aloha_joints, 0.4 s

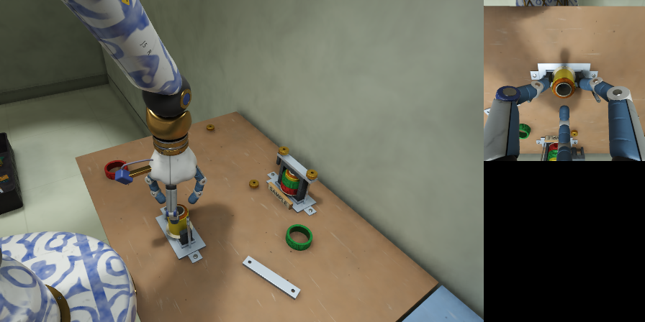R joints -10 18 16 132 -8 32 -29, 359 136 944, -2 0 -100, 49 87 -1, 55, tips 0 -35 147, 31 18 147, -30 18 147. Torso joints 582. Base. Camera 207 -292 1430, 45 63 -64, 84 -54 6
[-0.167, 0.310, 0.279, 2.301, -0.145, 0.561, -0.500, 0.38, 0.000, -0.035, 0.147, 0.031, 0.018, 0.147, -0.030, 0.018, 0.147, 0.582, 0.000, 0.000, 0.000]

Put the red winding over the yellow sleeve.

[-0.227, 0.228, 0.329, 2.241, -0.100, 0.700, -0.431, 0.39, 0.000, -0.035, 0.147, 0.031, 0.017, 0.147, -0.031, 0.018, 0.147, 0.582, 0.000, 0.000, 0.000]
